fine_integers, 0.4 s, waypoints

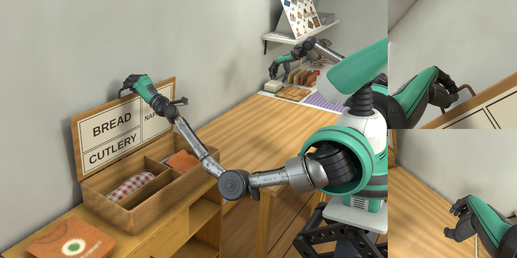R 529 -467 1099, 9 1 -100, 100 2 9, 41, tips 15 19 124, 21 75 125, 4 75 125, -12 75 122, -28 77 109. L 807 230 1216, 97 -4 -25, -25 1 -97, 4, tips 15 -34 124, 21 -53 125, 4 -53 126, -13 -53 122, -28 -50 109. Base. Camera -155 1133 1712, 53 -71 -46, -80 -60 0
52896,-46671,109900,21564,21999,1071,4055,1505,1918,12436,2081,7461,12496,367,7486,12508,-1218,7467,12176,-2757,7709,10908,80697,22955,121598,-13716,14302,-10985,433,1471,-3382,12414,2057,-5299,12452,379,-5331,12590,-1321,-5286,12172,-2779,-5006,10937,0,0,0

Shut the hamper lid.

52977,-46688,109877,21564,21996,1059,4098,1501,1927,12437,2082,7465,12493,415,7518,12543,-1259,7479,12215,-2752,7714,10906,76535,22889,120470,-13813,14486,-10970,0,1598,-4633,12049,2088,-4710,12262,455,-4790,12247,-1253,-4926,12025,-2774,-5002,10937,-10,-3,-1
